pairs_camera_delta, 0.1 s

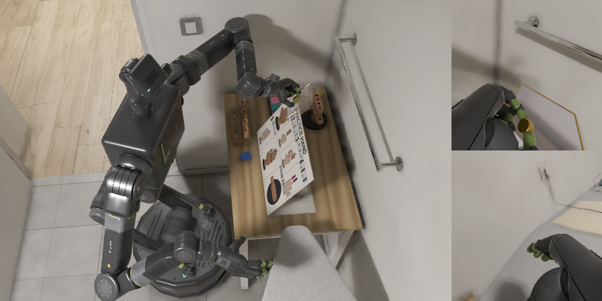R 94 308 1281, 74 -11 67, 59 59 -55, 96, tips 15 -12 123, 21 106 124, 4 106 125, -13 107 122, -28 104 102. L 266 -182 1546, 69 63 36, -44 76 -48, 6, tips 18 -31 106, 18 -61 108, 6 -45 63, -11 -43 56, -22 -42 51. Base. Camera 1525, -5 -57 -82

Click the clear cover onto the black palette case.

R: position x=+0 y=+1 z=+0 | L: position x=+0 y=+0 z=+0 rotation rx=+0.1 ry=+0.0 rz=+0.0 grip=-6 thumb thumb_x=+1 thumb_y=-9 thumb_z=-4 index index_x=+2 index_y=+11 index_z=-5 middle middle_x=+0 middle_y=+0 middle_z=+0 ring ring_x=+0 ring_y=+0 ring_z=+0 little little_x=+1 little_y=+1 little_z=+1 | base forward=-9 left=-37 turn_left=+6.6
